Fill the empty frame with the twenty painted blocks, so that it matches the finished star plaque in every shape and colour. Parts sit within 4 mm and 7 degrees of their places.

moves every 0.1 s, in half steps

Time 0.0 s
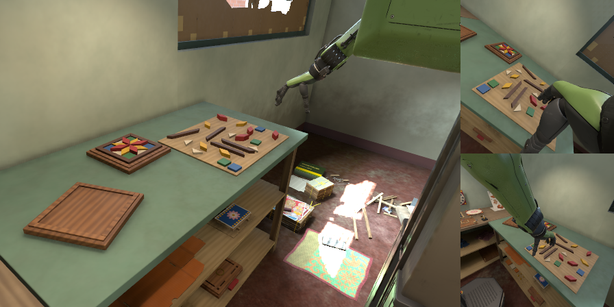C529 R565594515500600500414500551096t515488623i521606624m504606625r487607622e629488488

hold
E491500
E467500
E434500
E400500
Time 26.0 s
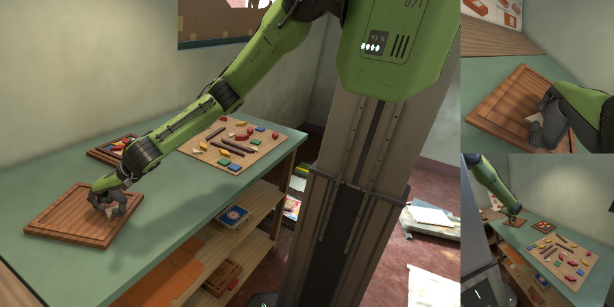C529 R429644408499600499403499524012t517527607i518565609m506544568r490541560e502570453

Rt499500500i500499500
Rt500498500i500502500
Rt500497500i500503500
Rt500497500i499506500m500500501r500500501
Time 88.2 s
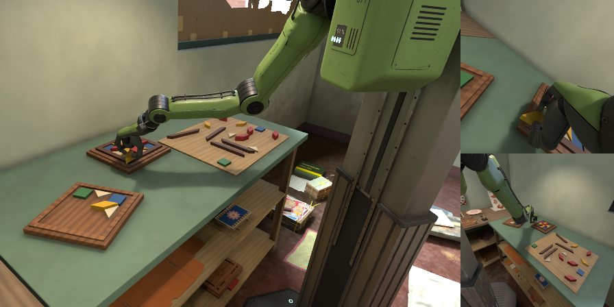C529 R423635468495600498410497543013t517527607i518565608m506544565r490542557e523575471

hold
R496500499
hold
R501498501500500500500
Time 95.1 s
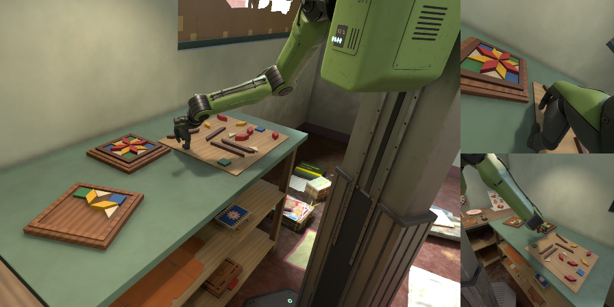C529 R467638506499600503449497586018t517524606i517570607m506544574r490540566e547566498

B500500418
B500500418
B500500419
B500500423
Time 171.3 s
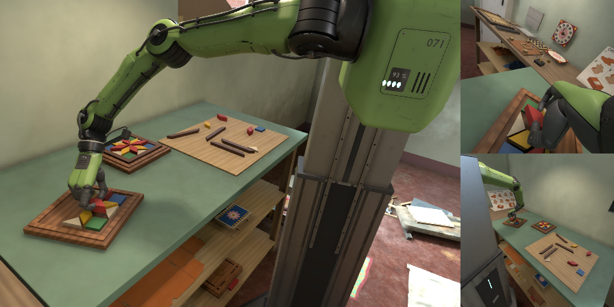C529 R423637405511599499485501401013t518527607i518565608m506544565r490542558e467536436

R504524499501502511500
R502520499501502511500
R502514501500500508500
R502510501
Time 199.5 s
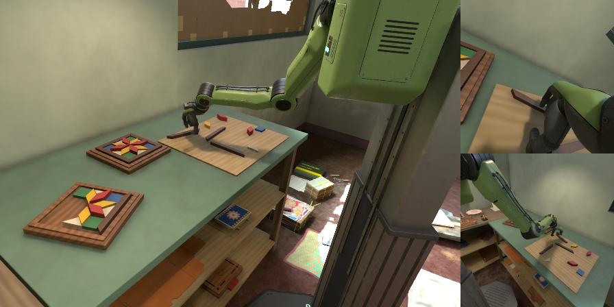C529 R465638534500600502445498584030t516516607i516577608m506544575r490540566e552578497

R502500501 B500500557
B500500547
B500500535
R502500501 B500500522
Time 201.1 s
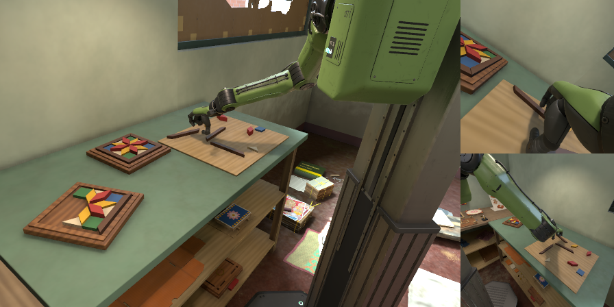C529 R476636538486598514426481564030t516516607i516577608m506544575r490540566e569564514

R613502579493474496500
R613506579488476490500
R614506582484478485500
R615506581483482482500
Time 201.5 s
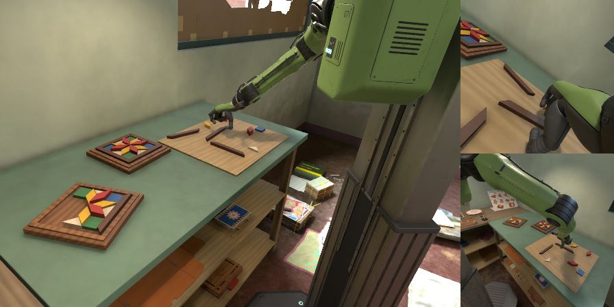C529 R502637556492600503414491550030t516516607i516577608m506544575r490540566e575540528

R614504578482486483500
R617502573484490485500
R620498569486494488500
R622496566491500489500
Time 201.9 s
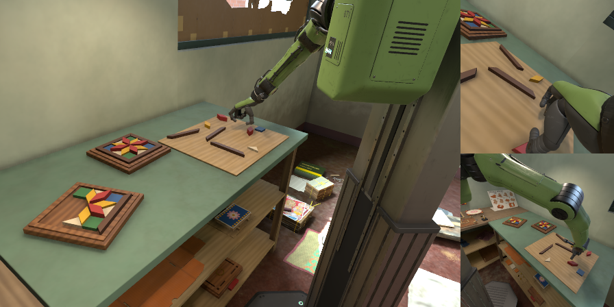C529 R526638571502600492411505545030t516516607i516577608m506544575r490540566e576533530

R621496561494504491500
R604498550499504494500
R581502534501504498500
R544502517
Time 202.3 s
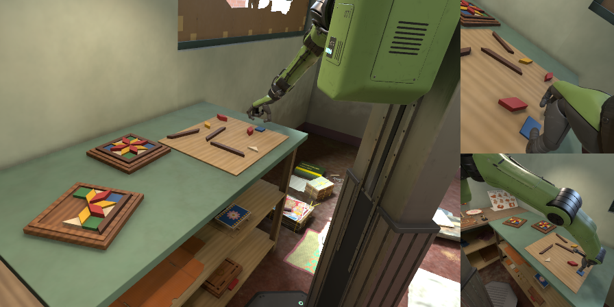C529 R546638581505599491412508547030t516516607i516577608m506544575r490540566e581536528

R517502507501502498500
hold
hold
hold
hold
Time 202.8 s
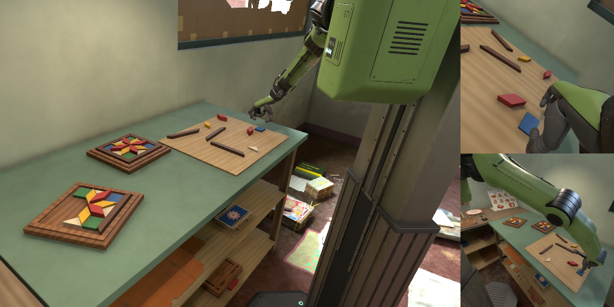C529 R547638581505599491413509548030t516516607i516577608m506544575r490540566e582536528

R501510498502508501500
R504520498504514501500
R505530496506514502500
R502534497509510504500
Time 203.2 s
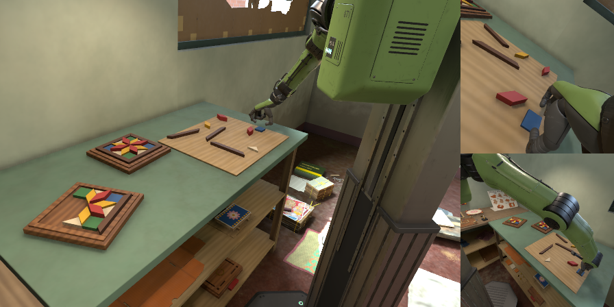C529 R547642581504600494417506555030t516516607i516577608m506544575r490540566e584538527

R502532497508506506500
R501526498508502506500
R500520500
R500514500503500502500
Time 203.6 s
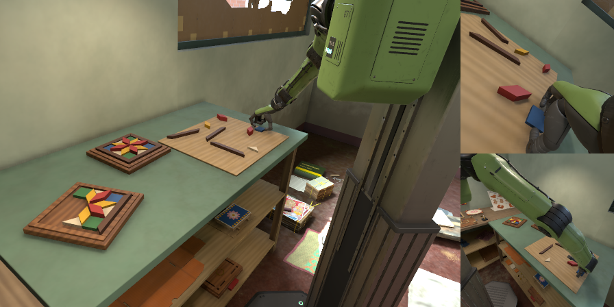C529 R547647580501600499417501556030t516516607i516577608m506544575r490540566e585546523

R500508500
R500504500502500501500
hold
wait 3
Rt501503499i501496500
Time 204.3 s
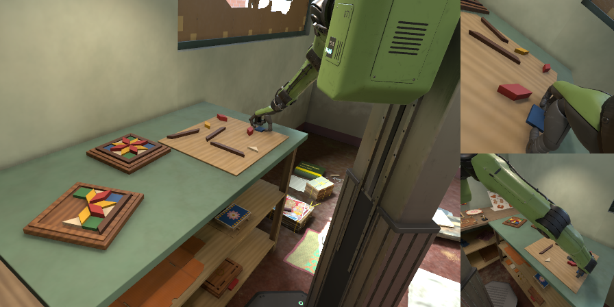C529 R547648581500600500417500556030t516516607i516577608m506544575r490540566e585547522

Rt501504499i501495500
Rt501505499i501495500
Rt500505500i500495500
Ri500495500
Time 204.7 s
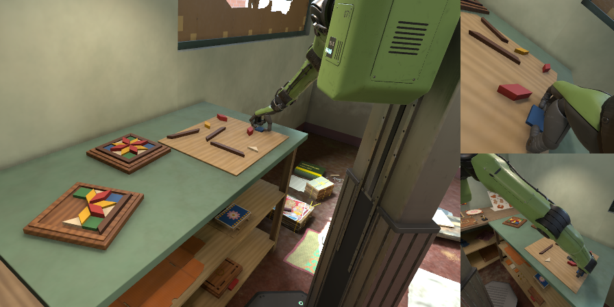C529 R547648581500600500417500556022t516521606i517572608m506544575r490540566e585547523

Rt500498500i499500500
Rt500500499i500498499m500500499r500500499
Rt500502499i500497498m500500497r500500497
hold
R501496498498500499500t500504499i500496499m500500497r500500497
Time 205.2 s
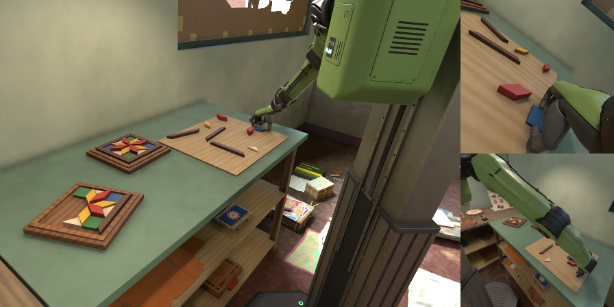C529 R547648581500600500417500556021t516521606i517571607m506544572r490540564e585547523

R498490499497500498500i501495499m500500497r500500497
R499482502495500497500m500500497r500500497
R499476502493500496500m500500497r500500497
R499470502492498494500
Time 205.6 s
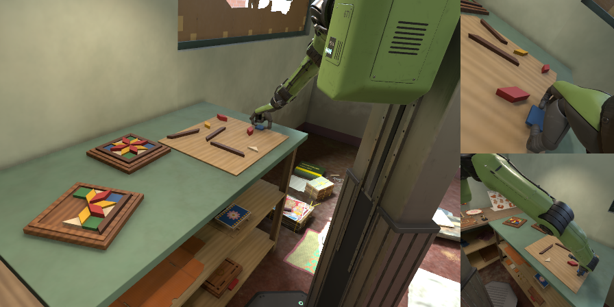C529 R547645581502600497418503557021t517522606i517571608m506544569r490540560e585543525

R493466500492494494500t500502499m500500497r500501498
R468460498491490496500
R436458491492490497500
R406466479496492502500m500501498r500501499
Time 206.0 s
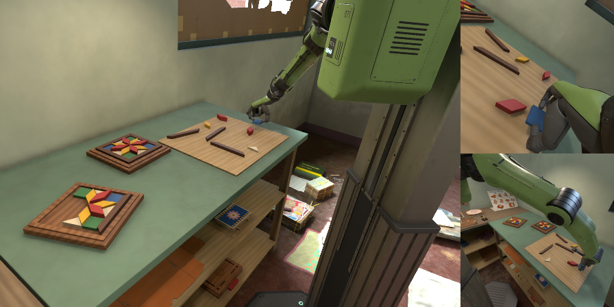C529 R543638581505600492415508552021t517521607i517571608m506544566r490541559e580534529

R388482467500494507500
R378494456506500513500
R377500447510504518500
R378504441513508520500
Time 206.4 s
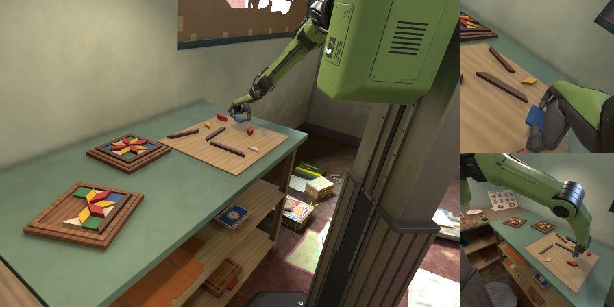C529 R517635572497600494414501551021t517521607i517571608m506545564r490542558e574532531

R379504437515512522500
R381500433516514520500
R381498433517518518500
R381498433513520516500
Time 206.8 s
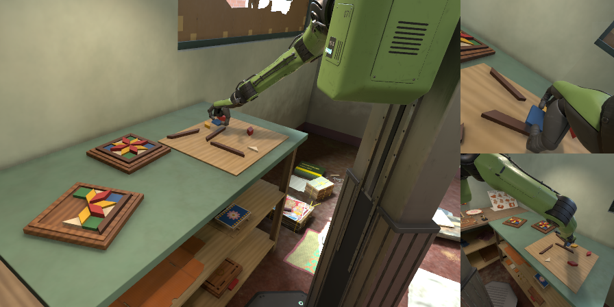C529 R492635559483598506421483558021t517521607i517571608m506545564r490542558e573544526

R380498431511522512500
R379500430507522504500
R377500428501520498500
R377500428496518492500
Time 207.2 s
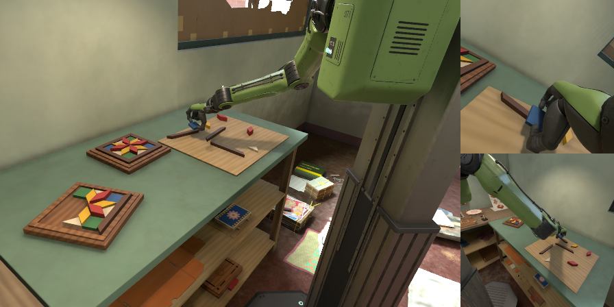C529 R471635547480597514430476567021t517521607i517571608m506545564r490542558e563566512

R380498428491516489500
R385498427486512488500
R395498431483508486500
R413500440483506486500
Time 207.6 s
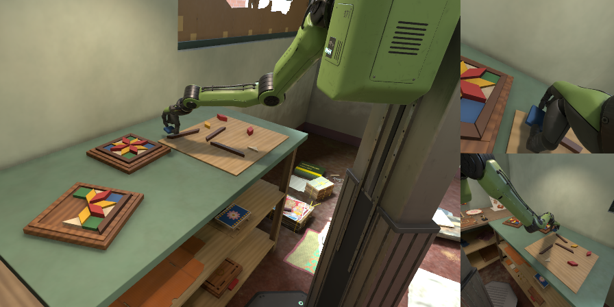C529 R445636530491599506436489576021t517521607i517571608m506545564r490542558e538575495

R432502450486504488500
R462502470492500494500
R486500488497500498500
hold
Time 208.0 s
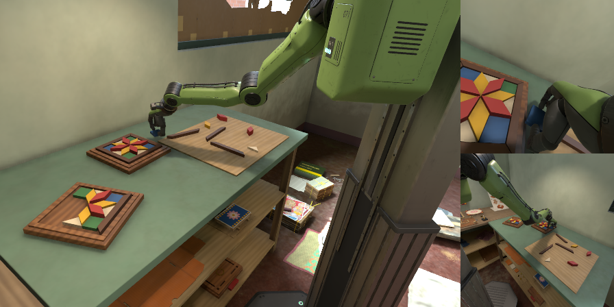C529 R436637522496600500437498577021t517521607i517571608m506545564r490542558e525573488

hold
B500500501
B500500507
B500500517
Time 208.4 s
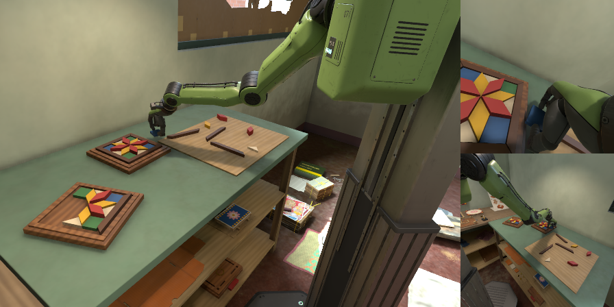C529 R436636522496600499437498577021t517521607i517571608m506545564r490542558e524573488

B500500531
R499498497 B500500544
R498498496 B500500555
B500500564
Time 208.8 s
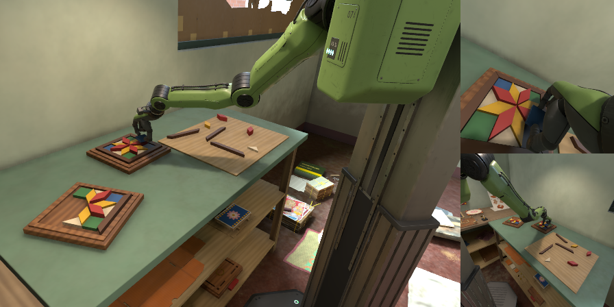C529 R424636504496600499428498570021t517521607i517571608m506545564r490542558e516573480

R498500499 B500500572
B500500577
R500500497 B500500580
B500500582
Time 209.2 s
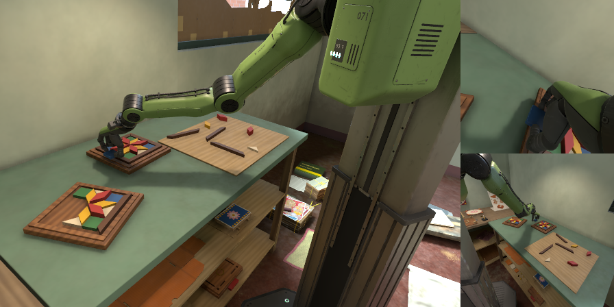C529 R407636467497600498415498553021t517521607i517571608m506545564r490542558e502573463

B500500581
R500498500 B500500578
B500500573
B500500565
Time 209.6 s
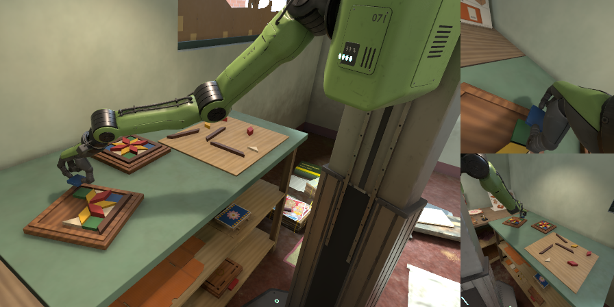C529 R399636430497600498406498535021t517521607i517571608m506545564r490542558e492573443

R501500502 B500500555
B500500545
R501500502 B500500532
R501500502 B500500520
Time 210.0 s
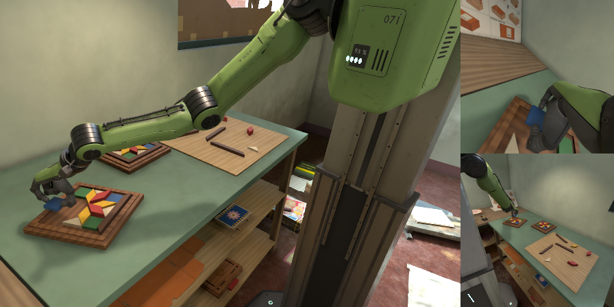C529 R398636400498600497402498520021t517521607i517571608m506545564r490542558e488573430

hold
R501500502
R501500502
hold
